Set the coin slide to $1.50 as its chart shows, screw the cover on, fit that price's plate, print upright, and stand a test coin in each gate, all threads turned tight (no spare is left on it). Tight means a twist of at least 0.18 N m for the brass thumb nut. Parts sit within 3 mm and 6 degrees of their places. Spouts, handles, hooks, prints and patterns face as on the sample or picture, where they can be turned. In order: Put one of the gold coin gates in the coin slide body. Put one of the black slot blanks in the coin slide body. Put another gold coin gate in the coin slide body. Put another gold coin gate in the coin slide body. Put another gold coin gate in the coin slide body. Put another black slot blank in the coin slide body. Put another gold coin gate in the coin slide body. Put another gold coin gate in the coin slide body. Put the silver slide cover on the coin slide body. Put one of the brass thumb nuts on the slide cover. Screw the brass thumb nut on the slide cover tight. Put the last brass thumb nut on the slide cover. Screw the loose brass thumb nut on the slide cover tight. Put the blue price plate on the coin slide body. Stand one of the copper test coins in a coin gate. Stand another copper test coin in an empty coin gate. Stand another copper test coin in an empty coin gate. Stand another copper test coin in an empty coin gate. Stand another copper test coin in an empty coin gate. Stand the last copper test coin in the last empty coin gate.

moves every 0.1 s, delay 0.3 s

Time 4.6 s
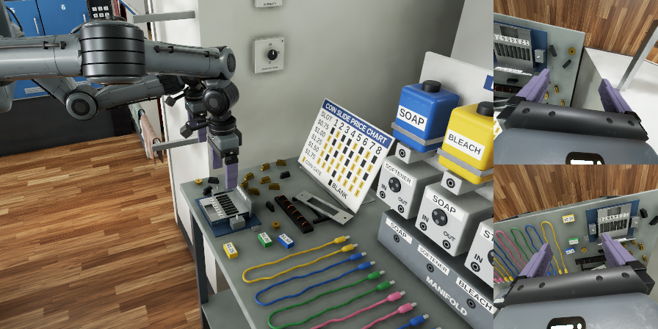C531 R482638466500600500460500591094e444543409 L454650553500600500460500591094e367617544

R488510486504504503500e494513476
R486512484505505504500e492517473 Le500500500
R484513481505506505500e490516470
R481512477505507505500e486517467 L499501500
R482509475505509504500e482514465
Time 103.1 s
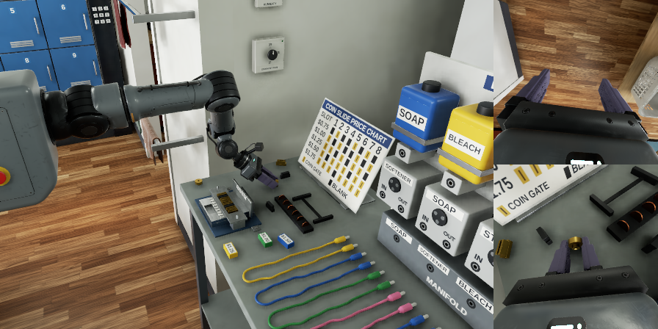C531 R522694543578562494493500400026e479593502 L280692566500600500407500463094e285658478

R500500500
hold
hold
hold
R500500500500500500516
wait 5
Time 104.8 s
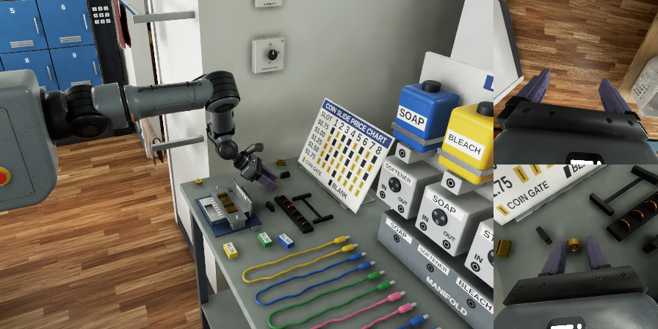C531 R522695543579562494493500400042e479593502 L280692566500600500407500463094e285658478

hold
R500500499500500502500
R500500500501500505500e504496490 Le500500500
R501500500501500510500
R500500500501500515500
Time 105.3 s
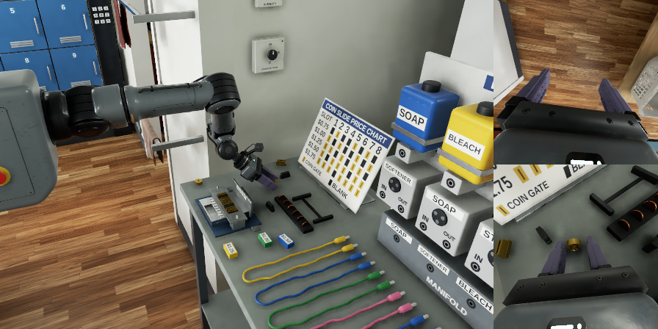C531 R522695543578563494493500400042e479594501 L280692566500600500407500463094e285658478

R501499499501500517500
R501499500502500518500
R501500500502500518500
R501501500501500518500
R500501500501500518500
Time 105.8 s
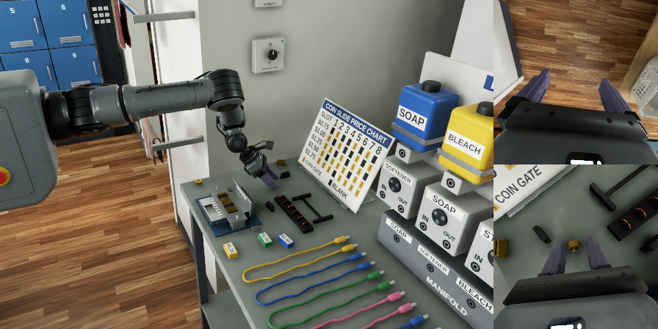C531 R523694543558581496493500400042e482588491 L280692566500600500407500463094e285658478

R500501501502500518500
R501501500502500518500
R501500500501500518500
R500500500501500518500
R499501500502500518500
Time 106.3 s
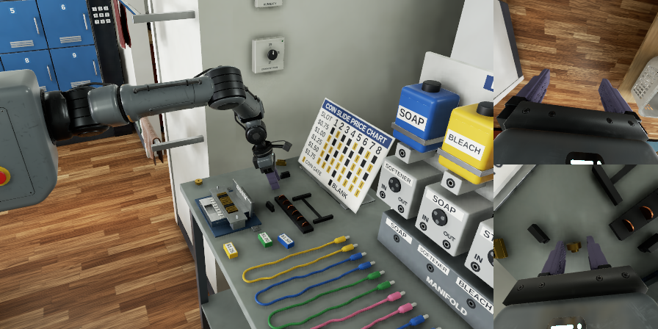C531 R523695543527596498493500400042e483585488 L280692566500600500407500463094e285658478

R500501499502500518500
R500501499501500518500
R500501500501500519500
R499501500501500519500
R499502499501501518500e481540539
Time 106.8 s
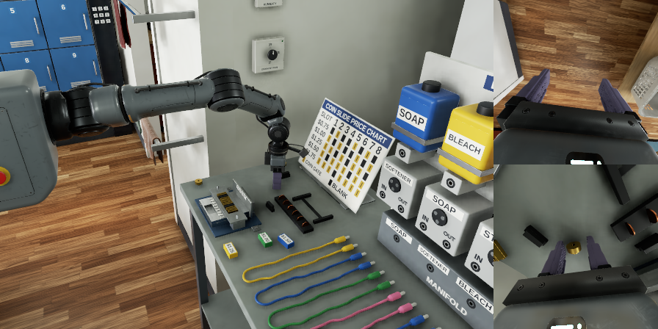C531 R523695543493600500493500400042e482590494 L280692566500600500407500463094e285658478

R500501503502501515500e479544533
R500498506503500514500
R500500501502500512500
R500499497500500509500
R499500498500500505500e502505494
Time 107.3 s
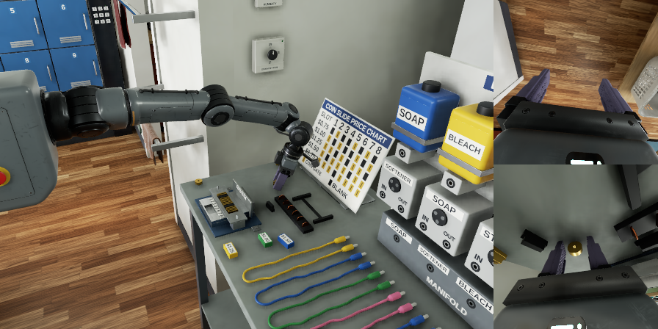C531 R523696544461592503493500400042e473609510 L280692566500600500407500463094e285658478

R499500500e502499497
Re501499499
hold
hold
R500500502500500500460
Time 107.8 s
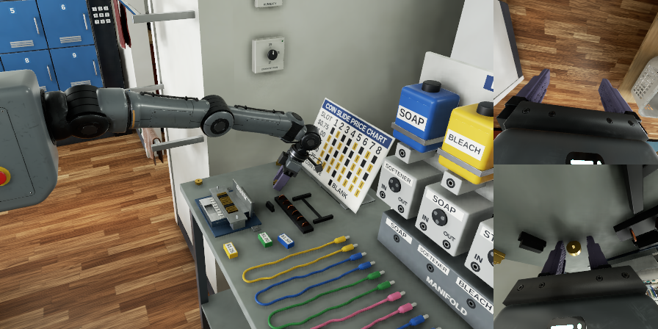C531 R523696543453588503493500400042e474613508 L280692566500600500407500463094e285658478

R499500504500501500460
hold
R499500501500500500500
hold
hold
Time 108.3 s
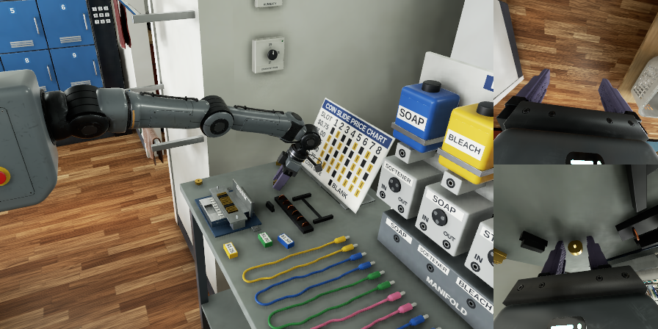C531 R523696544453588504492500400042e473613508 L280692566500600500407500463094e285658478

hold
hold
R500499500500500499500
R501498501500500498500
R501496501500500495500e499490507
R501497501500500491500e499486508
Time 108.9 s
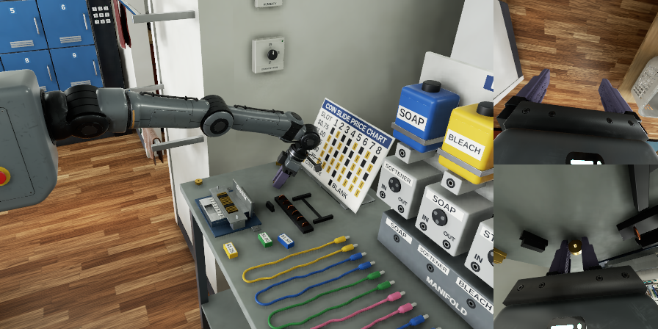C531 R522696544454589503492500400024e473612508 L280692566500600500407500463094e285658478

R501497501499500489500
R500499497498500488500
R499500496497500487500
R501497498497499485500
R501496502499499483500
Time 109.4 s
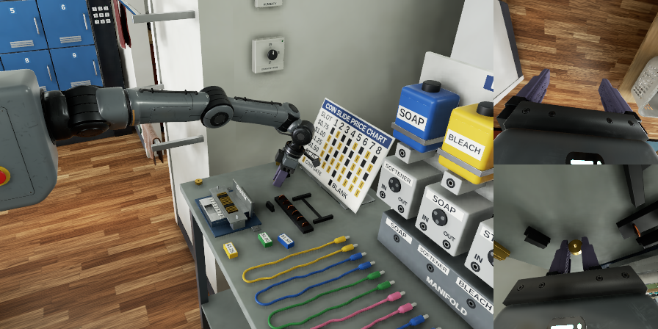C531 R523694545467594504492501400024e475603508 L280692566500600500407500463094e285658478

R500497502499500482500
R500498500499500481500
R501498500499500481500
R501498500499500482500
R501498501499500482500
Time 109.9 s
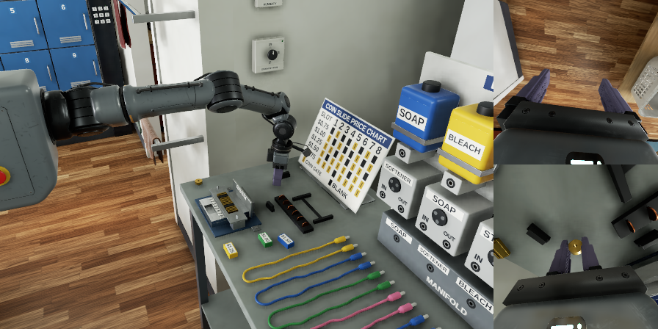C531 R523693544498600500493500400024e483588491 L280692566500600500407500463094e285658478

R501499500498500482500
R501499500498500482500
R500500500498500482500
R500501500498500482500
R500501500498500481500
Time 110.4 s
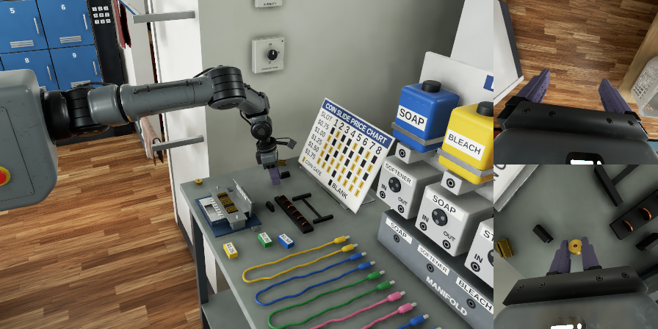C531 R523692544533594498493500400024e483585487 L280692566500600500407500463094e285658478

R501501500499500481500
R501501500499500482500
R500501499498500483500
R500501500498500484500
R500501500499500489500
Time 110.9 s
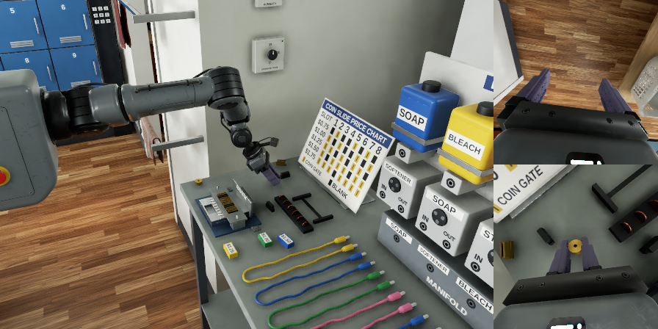C531 R524693544563577495493500400024e482589494 L280692566500600500407500463094e285658478

R500500500499500494500
R501499500500500497500
hold
hold
hold
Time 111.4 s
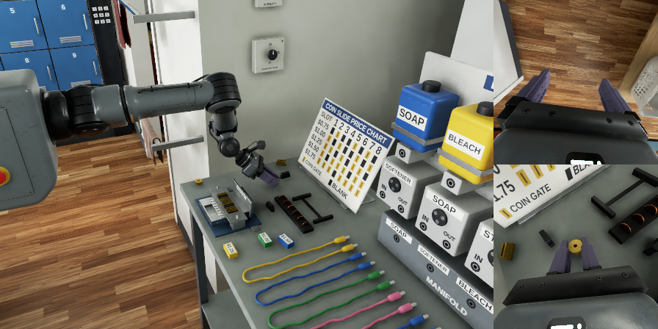C531 R524693544578562494493500400024e480594501 L280692566500600500407500463094e285658478

R500502500
R500504500
R500504499
R500503500
R500502500
R500502500
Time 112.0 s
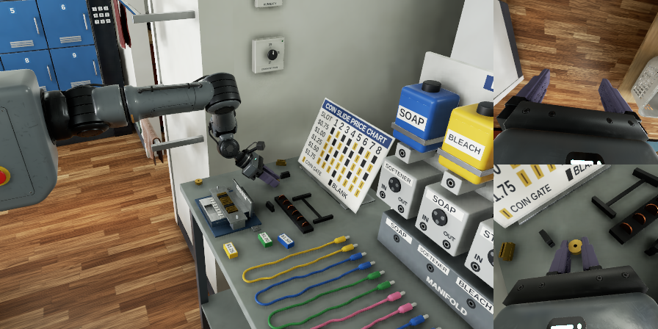C531 R524694544579562494493500400024e479594501 L280692566500600500407500463094e285658478

hold
hold
R500500500
hold
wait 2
R500500500500500500516
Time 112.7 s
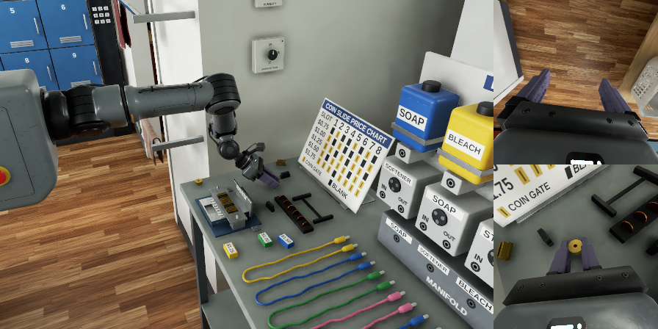C531 R524695544579562494493500400024e479594501 L280692566500600500407500463094e285658478

hold
hold
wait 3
R500500500500500501500
R500500500500500504500
R500499500500500509500
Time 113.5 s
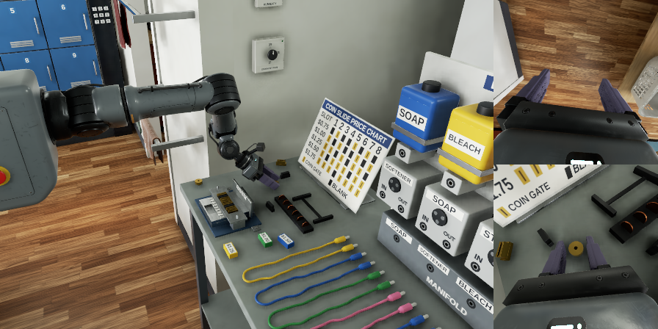C531 R524695544579562494493500400040e479594501 L280692566500600500407500463094e285658478

R500499500501500513500
R500499500501500515500
R499500500501500517500
R499501500502500517500
R499501500502500516500
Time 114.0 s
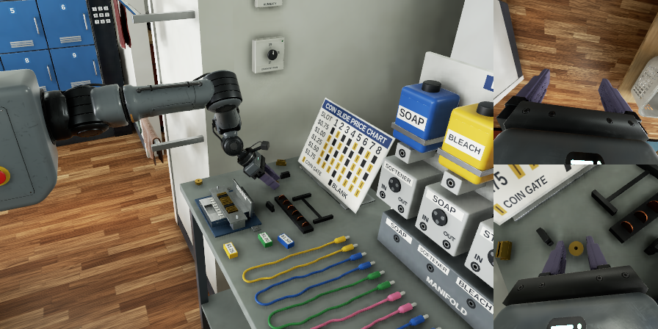C531 R524694544568573495493500400040e481589496 L280692566500600500407500463094e285658478

R499501500501500517500
R499501501501499517500
R499502500501500516500
R499503500502500516500
R498502500502500517500
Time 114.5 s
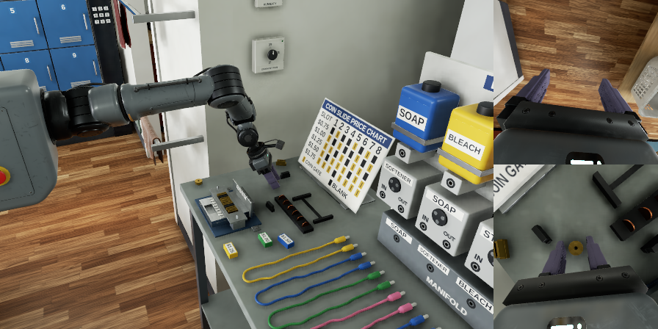C531 R523695544541591496493499400040e483585490 L280692566500600500407500463094e285658478

R499502500501500517500
R499502500501500515500
R498501500501500512500
R499500500501500509500
hold
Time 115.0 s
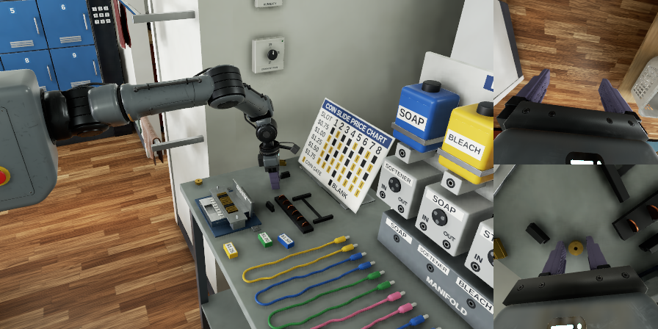C531 R522696544511599499493500400040e483586491 L280692566500600500407500463094e285658478

R500500500500500501500
hold
hold
R499500499500500500460
hold
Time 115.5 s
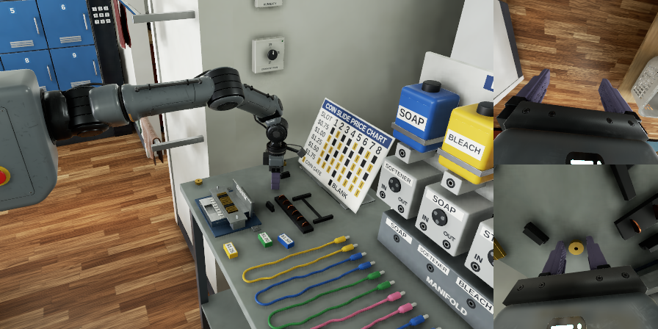C531 R522696544500600500493500400040e482588493 L280692566500600500407500463094e285658478

R499500500500501500500
hold
hold
hold
hold
hold
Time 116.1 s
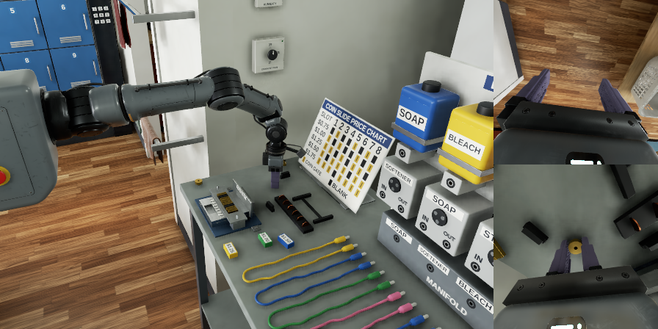C531 R522696544500600500493500400024e482588492 L280692566500600500407500463094e285658478

R500496500
R500492499
R499485496500498500500
R495480491500496500500
R489479480500493500500e504482472
R483482470500490500500e504481461
R479485463500487500500e501477458
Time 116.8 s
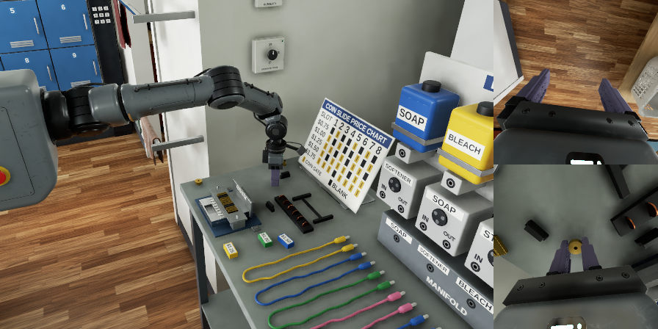C531 R521691543500600500495500400024e483583488 L280692566500600500407500463094e285658478

R477486461500486501500e497475460
R477486461499486501500e494476461
R478487460499486501500e492478462
R478488460500486500500
R477489460500487500500
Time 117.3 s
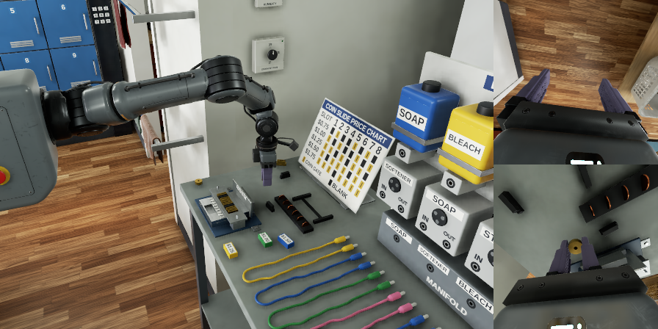C531 R509681523501600500520500402024e483571465 L280692566500600500407500463094e285658478

R477492460500487501500
R477497460500486501500
R478503462500486500500e486489471
R480508465500488500500e488493476
R484512473500491501500e493497485
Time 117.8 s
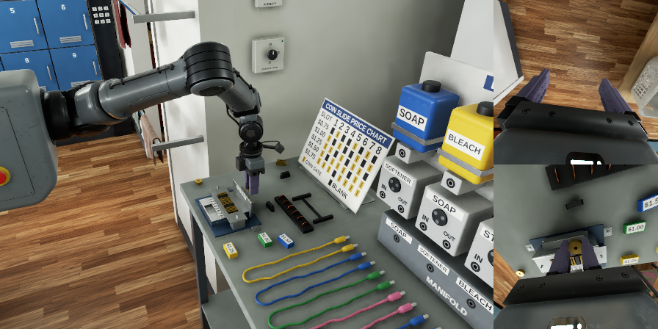C531 R498676502500600500542500409024e475559446 L280692566500600500407500463094e285658478

R490512482499493501500e497496496
R495509491e500496505
R499505497e500494507
Re500496505
hold
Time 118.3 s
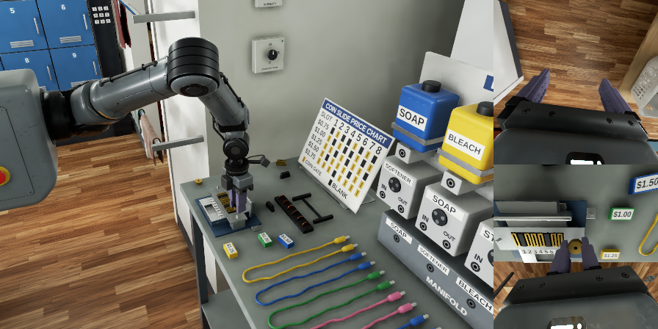C531 R489681487500600500559500419024e472557440 L280692566500600500407500463094e285658478

hold
R500501501
R500502501501500499500e500496505
R500503500e500494508
R500504500e501496508
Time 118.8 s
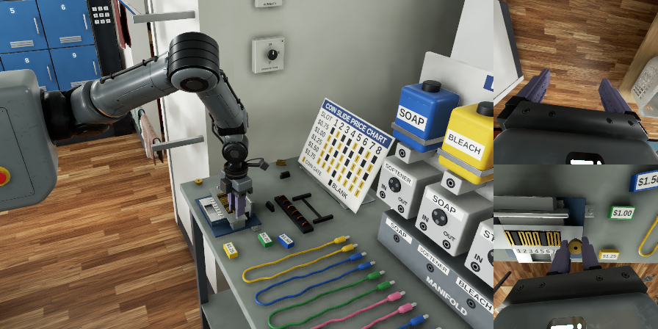C531 R489682487500600499558500419024e472556441 L280692566500600500407500463094e285658478

R500505500e502498509
R500505500e502498509
R500504500e502498509
R500504500e501498509
R500504500e501499508
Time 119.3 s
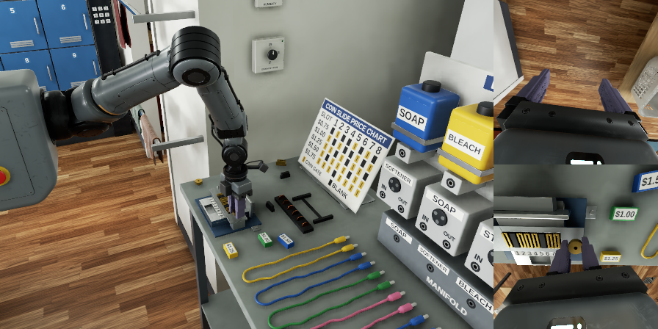C531 R489685487501600500558500419024e473554446 L280692566500600500407500463094e285658478

R500504500
R500500500 L500500500
hold
hold
hold
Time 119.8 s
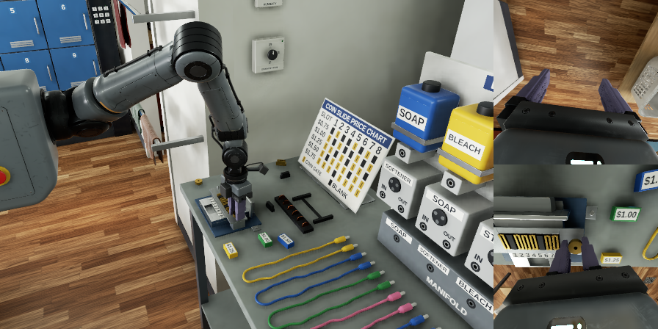C531 R489686487501600500558500419024e473553449 L280692566500600500407500463094e285658478

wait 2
R500500501500511500500
R500500501500525500500e501506491
R500500501501536500500e500503495
R500500501501544500500e500500500
R500500501501548500500
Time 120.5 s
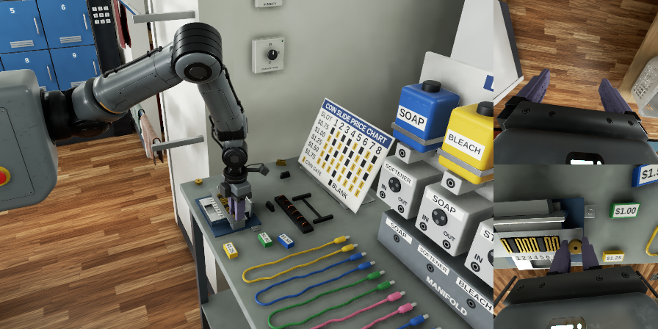C531 R489686487501600500543500409024e473554447 L280692566500600500407500463094e285658478

R500500501501549500500e500500500
R500500501501549500500
R500500501501549500500e499498501
R500500501501548500500
R500500500501548500500e499499499
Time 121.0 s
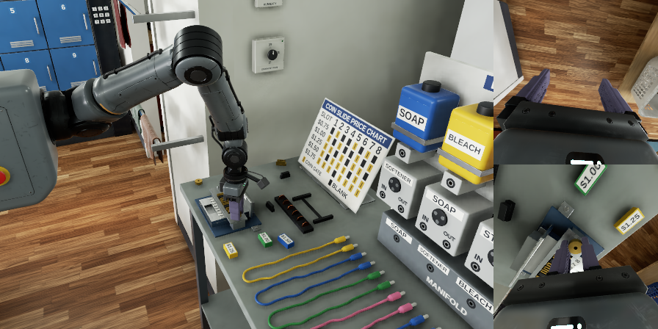C531 R489686487501600500447500415024e473554447 L280692566500600500407500463094e285658478

R500500501502549500500e499498500
R500500500502549500500
R500500500501549500500e500499500
R500500500501549500500
R500500500501549500500e500501499
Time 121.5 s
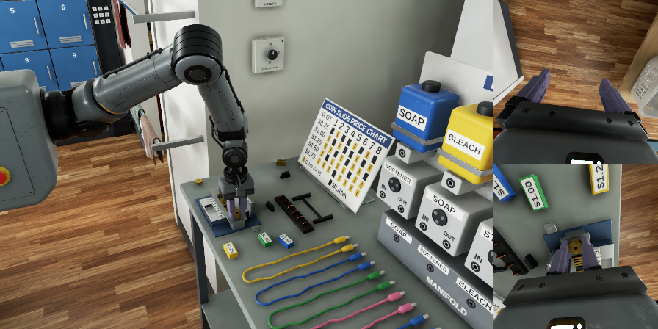C531 R489686487501600501402501483024e473554446 L280692566500600500407500463094e285658478

R500500500501548500500e499499501
R500500500501544500500
R500500500500539500510
R500500500500528500500
R500500500501515500500
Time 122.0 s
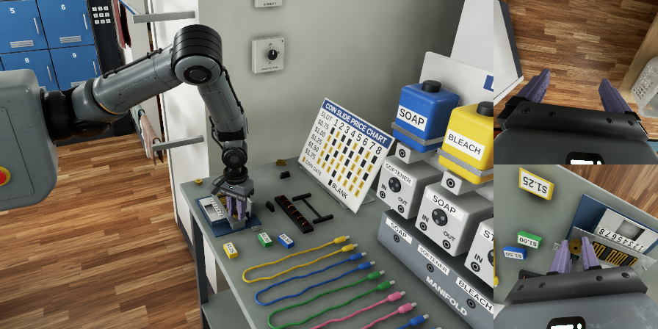C531 R489686487501600500426501567024e473554446 L280692566500600500407500463094e285658478

R499500500500497500500
R500500500500479500500
R500500501500463500500
R500500500500452500500e499492511
R500500500500447500500
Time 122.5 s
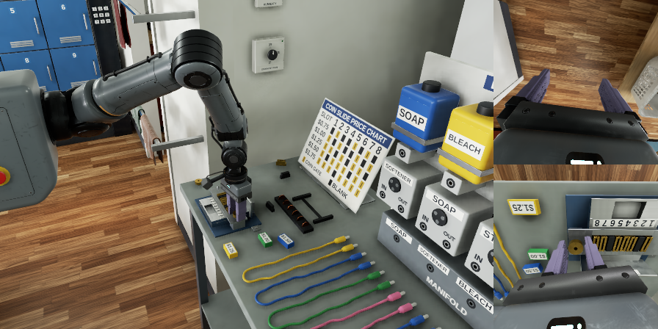C531 R489686487501600500434500576034e473555446 L280692566500600500407500463094e285658478

R500500500500446500500
R500500500499447500500
R500500500499447500500
R500500501500447500500e499493513
R500500500500447500500
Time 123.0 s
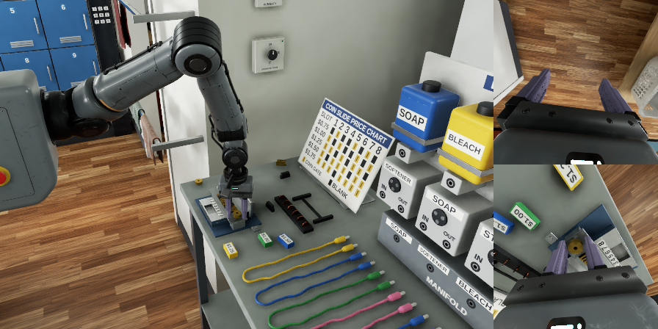C531 R489686487501600500401501487034e473550454 L280692566500600500407500463094e285658478

R500500500500447500500
R500500500500447500500
R500500500500446499500
R500500500500446499500
R500500500500447500500e498496513
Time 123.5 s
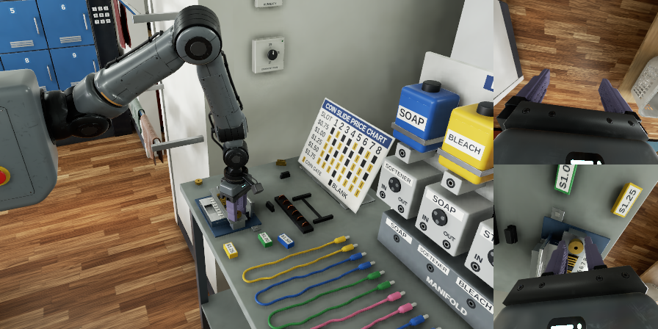C531 R489686487500600500459500409034e472546463 L280692566500600500407500463094e285658478

R500500500500447500500
R500500500500447500500
R500500500499447500500
R500499500500447500500
R500500500500447500500e497498513
